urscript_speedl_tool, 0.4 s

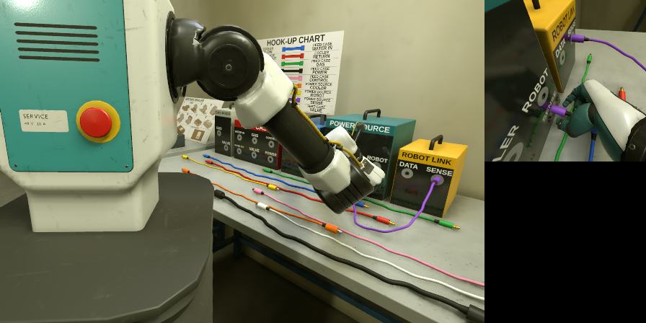R 441 326 872, 29 77 56, 72 21 -66, 13, tips 15 27 124, 15 67 125, 7 44 66, -10 41 61, -22 40 54. Base. Camera 377, 1 28 96, 100 -3 0

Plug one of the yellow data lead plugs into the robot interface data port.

speedl(in_tool([-0.020, -0.018, -0.126, 0.00, 0.00, 0.00]), a=5)
rq_move(220)
set_thumb([0.000, 0.000, 0.002])
set_index([0.000, 0.000, 0.000])
set_middle([0.000, -0.001, 0.004])
set_ring([0.000, -0.001, 0.005])
set_little([-0.001, 0.000, 0.003])
set_base([0.000, 0.000, -0.002])
